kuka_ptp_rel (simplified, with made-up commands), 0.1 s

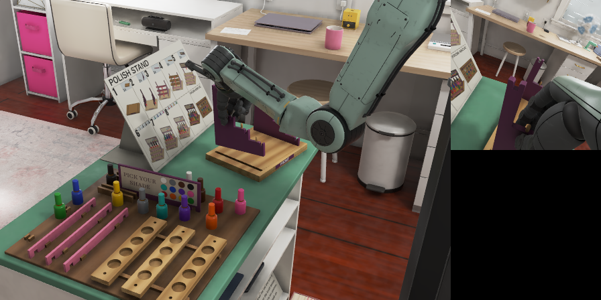R joints 46 14 91 -38 -89 86, 376 -482 146, 15 -17 -97, -67 -74 3, 4, tips 19 44 148, 30 66 150, 7 67 149, -13 51 67. Torso joints 706. Base. Camera 480 900 803, -6 -87 -48, -100 6 2

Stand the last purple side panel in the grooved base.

PTP_REL {A1 -0.25, A2 -0.08, A3 -0.59, A4 -0.42, A5 0.33, A6 0.95}
GRIP(0.0)
